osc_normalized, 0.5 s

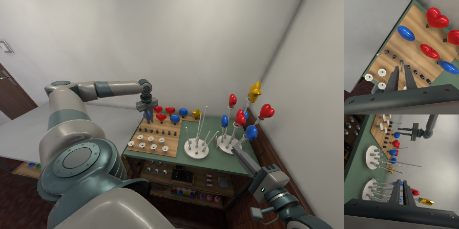R 500 86 240, 52 84 -12, 7 10 99, 9. L 418 606 117, 0 0 -100, 99 -15 0, 19. Base. Head 46 38. Camera 113 66 649, 54 57 -62, 72 -69 0

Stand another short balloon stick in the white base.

[0.000, 0.000, 0.000, 0.000, 0.000, 0.000, 0.85, -0.002, -0.002, -0.005, -0.002, 0.003, 0.001, 1.00, 0.000, 0.000, 0.000, 0.000, 0.000]
